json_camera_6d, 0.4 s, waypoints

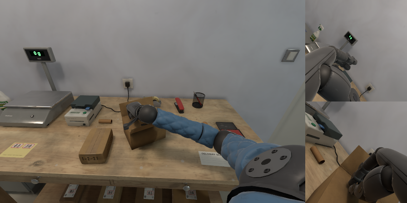R -106 84 705, -14 57 81, -46 -76 46, 0, tips 17 42 123, 24 52 125, 6 51 124, -13 51 121. L -329 -30 197, 56 -27 78, 82 29 -49, 96, tips 17 13 122, 29 -106 124, 6 -107 125, -18 -107 121. Camera 558, 0 -86 -50
{"right": {"position": [-0.106, 0.084, 0.705], "rotation": [-0.876, 0.313, -0.367, -0.463, -0.759, 0.457], "gripper": 0.000, "thumb": [0.017, 0.042, 0.123], "index": [0.024, 0.052, 0.125], "middle": [0.006, 0.051, 0.124], "ring": [-0.013, 0.051, 0.121]}, "left": {"position": [-0.329, -0.030, 0.197], "rotation": [0.093, -0.916, -0.391, 0.820, 0.293, -0.491], "gripper": 0.096, "thumb": [0.017, 0.013, 0.122], "index": [0.029, -0.106, 0.124], "middle": [0.006, -0.107, 0.125], "ring": [-0.018, -0.107, 0.121]}}

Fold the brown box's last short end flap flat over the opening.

{"right": {"position": [-0.105, 0.084, 0.706], "rotation": [-0.876, 0.315, -0.366, -0.464, -0.757, 0.460], "gripper": 0.000, "thumb": [0.021, 0.071, 0.107], "index": [0.022, 0.034, 0.116], "middle": [0.006, 0.042, 0.119], "ring": [-0.013, 0.053, 0.122]}, "left": {"position": [-0.329, -0.030, 0.198], "rotation": [0.094, -0.916, -0.391, 0.820, 0.294, -0.491], "gripper": 0.096, "thumb": [0.017, 0.013, 0.122], "index": [0.029, -0.106, 0.124], "middle": [0.006, -0.107, 0.125], "ring": [-0.018, -0.107, 0.121]}}
